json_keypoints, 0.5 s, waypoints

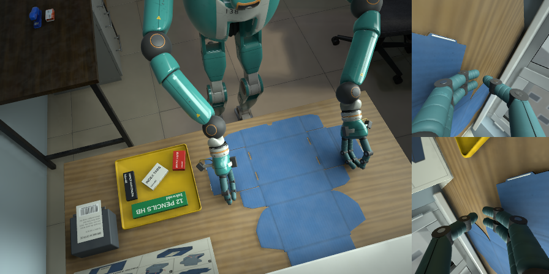R 747 -211 811, 76 1 -65, -63 29 -72, 8, tips 0 -13 146, 12 12 146, -12 12 146. L 736 228 811, 82 -2 -57, 54 32 78, 7, tips 0 13 146, 12 -10 146, -12 -12 147. Base. Camera 1038 -294 1774, -48 5 -88, 22 97 -6
{"right": {"points": [655.9, -212.2, 889.3, 755.5, -215.1, 820.9, 737.9, -206.9, 800.7], "thumb": [0.0, -13.3, 145.6], "index": [11.5, 11.8, 146.4], "middle": [-11.5, 11.8, 146.4]}, "left": {"points": [637.2, 230.2, 879.3, 743.1, 232.4, 821.4, 728.5, 223.9, 800.5], "thumb": [0.0, 13.0, 145.6], "index": [11.5, -10.0, 146.1], "middle": [-11.5, -12.1, 146.8]}, "base": [0.0, 0.0, 0.000]}

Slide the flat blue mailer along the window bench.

{"right": {"points": [648.7, -213.1, 878.9, 746.2, -215.9, 807.7, 727.7, -207.5, 787.6], "thumb": [0.0, -14.2, 145.1], "index": [11.5, 14.1, 147.2], "middle": [-11.5, 12.0, 146.1]}, "left": {"points": [628.4, 229.8, 867.8, 733.0, 233.0, 807.4, 716.5, 223.6, 785.3], "thumb": [0.0, 13.8, 146.0], "index": [11.5, -15.7, 147.4], "middle": [-11.5, -11.9, 146.9]}}
